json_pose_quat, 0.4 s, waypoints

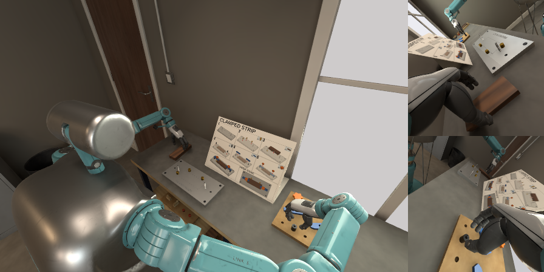R 473 -491 71, 0 0 -100, 37 93 0, 30, tips 15 24 124, 24 69 126, 6 70 126. L 616 242 57, 0 0 -100, 0 100 0, 76, tips 15 -2 125, 24 -92 125, 6 -92 125. Base. Camera -19 -474 760, 64 52 -56, 58 -81 -7
{"right": {"position": [0.473, -0.491, 0.071], "rotation": [0.000, -0.186, -0.983, -0.001], "gripper": 0.030, "thumb": [0.015, 0.024, 0.124], "index": [0.024, 0.069, 0.126], "middle": [0.006, 0.070, 0.126]}, "left": {"position": [0.616, 0.242, 0.057], "rotation": [0.001, -0.001, -1.000, 0.000], "gripper": 0.076, "thumb": [0.015, -0.002, 0.125], "index": [0.024, -0.092, 0.125], "middle": [0.006, -0.092, 0.125]}, "base": [0.000, 0.000, 0.000]}

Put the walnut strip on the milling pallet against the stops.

{"right": {"index": [0.024, 0.069, 0.125]}, "left": {"position": [0.616, 0.242, 0.017], "rotation": [0.001, -0.005, -1.000, 0.000], "thumb": [0.016, -0.001, 0.125], "index": [0.024, -0.093, 0.125], "middle": [0.007, -0.093, 0.125]}}
